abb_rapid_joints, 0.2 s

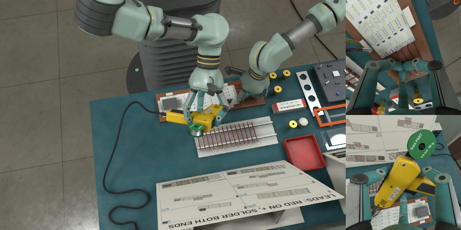R joints 110 3 -116 105 -148 99 26, 566 -4 175, 67 -19 -72, -51 -82 -26, 63, tips 0 -42 146, 33 19 146, -34 20 146. L joints 96 39 -121 112 -117 75 -128, 444 199 10, 0 0 -100, -100 0 0, 0, tips 0 9 132, 7 -4 132, -6 -4 132. Torso joints 338. Base. Camera 859 -129 951, -38 5 -92, 18 98 -2
T_ROB_R: MoveAbsJ [109.6,3.1,-116.5,105.3,-147.7,98.8,25.5], vmax, fine, tool0;
T_ROB_R: g_MoveTo 63.5;
T_ROB_R: Set_thumb [0.0,-41.6,146.1];
T_ROB_R: Set_index [33.3,18.5,146.4];
T_ROB_R: Set_middle [-34.0,20.1,145.9];
T_ROB_L: MoveAbsJ [95.7,38.9,-120.7,112.0,-117.2,74.5,-127.5], vmax, fine, tool0;
T_ROB_L: g_MoveTo 0.0;
T_ROB_L: Set_thumb [0.0,8.7,132.1];
T_ROB_L: Set_index [6.5,-4.2,132.1];
T_ROB_L: Set_middle [-5.9,-4.2,132.4];
Set_torso [338.3];
Set_base [0.0,0.0,0.0];

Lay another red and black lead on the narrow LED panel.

T_ROB_R: MoveAbsJ [109.7,3.1,-116.4,105.3,-147.6,98.9,25.4], vmax, fine, tool0;
T_ROB_R: g_MoveTo 48.7;
T_ROB_R: Set_thumb [1.0,-12.5,137.0];
T_ROB_R: Set_index [5.1,-10.4,129.4];
T_ROB_R: Set_middle [-19.0,9.3,140.9];
T_ROB_L: MoveAbsJ [95.4,38.9,-120.7,112.1,-117.5,74.3,-127.2], vmax, fine, tool0;
T_ROB_L: Set_thumb [0.0,9.7,131.6];
T_ROB_L: Set_index [7.5,-4.2,131.1];
T_ROB_L: Set_middle [-6.9,-4.2,131.4];
